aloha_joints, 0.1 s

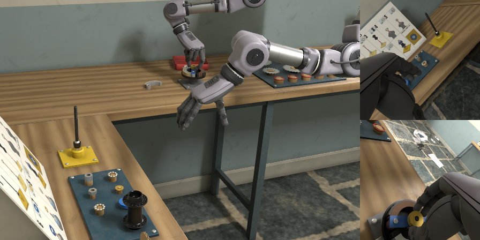R joints 43 7 38 29 -110 -140, 497 -297 865, 0 0 -100, -72 69 0, 25, tips 14 26 124, 22 66 126, 5 66 125, -12 43 56, -28 41 51. L joints 22 22 83 23 -68 -3, 593 425 960, 0 0 -100, -100 0 0, 96, tips 15 12 123, 26 -105 124, 5 -106 125, -16 -106 122, -40 -102 103. Torso joints 570. Base. Camera 836 1590 1524, -14 -89 -43, -99 13 5
[0.376, 0.382, 1.441, 0.399, -1.180, -0.052, 1.00, 0.015, 0.012, 0.123, 0.026, -0.105, 0.124, 0.005, -0.106, 0.125, -0.016, -0.106, 0.122, -0.040, -0.102, 0.103, 0.745, 0.130, 0.665, 0.500, -1.926, -2.436, 0.26, 0.014, 0.026, 0.124, 0.022, 0.066, 0.126, 0.005, 0.066, 0.125, -0.012, 0.043, 0.056, -0.028, 0.041, 0.051, 0.570, 0.000, 0.000, 0.000]

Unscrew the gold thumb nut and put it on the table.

[0.375, 0.382, 1.442, 0.399, -1.180, -0.052, 1.00, 0.015, 0.012, 0.123, 0.026, -0.105, 0.124, 0.005, -0.106, 0.125, -0.016, -0.106, 0.122, -0.040, -0.102, 0.103, 0.570, 0.212, 0.986, 0.759, -1.853, -1.982, 0.35, 0.014, 0.021, 0.123, 0.023, 0.073, 0.125, 0.005, 0.073, 0.125, -0.012, 0.042, 0.059, -0.028, 0.040, 0.053, 0.570, 0.000, 0.000, 0.000]
